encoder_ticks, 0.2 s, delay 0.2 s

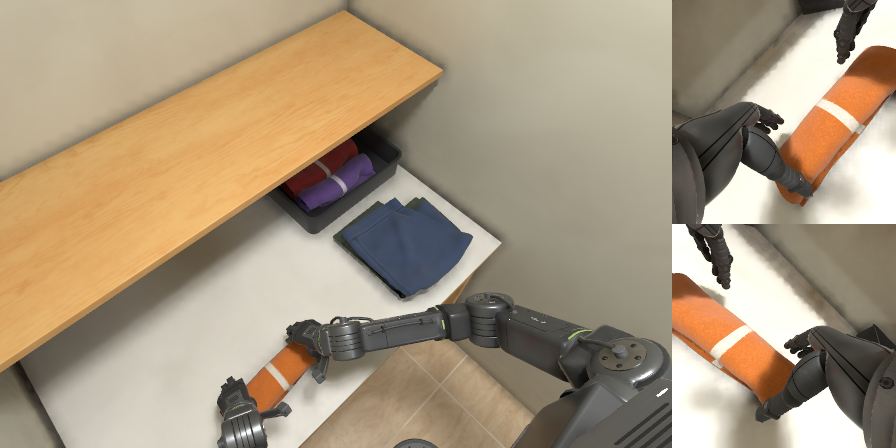R joints 36 17 -64 89 14 -66 56, 515 7 73, -5 8 -100, 99 16 -3, 81, tips 13 -10 103, 17 88 104, 3 90 105, -11 89 102, -24 88 86. L joints 12 22 -21 98 20 -66 16, 515 170 74, -5 -7 -100, -99 16 4, 81, tips 13 10 103, 18 -89 104, 4 -89 106, -11 -90 102, -23 -85 87. Torso joints 841. Base. Camera 257 185 1078, 39 -40 -83, -69 -73 3
2460,2240,1322,3055,2208,1294,2687,81,13,-10,103,17,88,104,3,90,105,-11,89,102,-24,88,86,2181,2293,1809,3167,2275,1293,2228,81,13,10,103,18,-89,104,4,-89,106,-11,-90,102,-23,-85,87,841,0,0,2048

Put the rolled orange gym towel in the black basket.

2483,2235,1311,3032,2231,1299,2686,81,13,-11,103,17,89,105,3,90,106,-11,90,102,-24,88,86,2201,2288,1806,3144,2280,1289,2222,81,13,11,104,18,-89,104,4,-90,105,-11,-90,102,-24,-88,85,841,0,0,2048
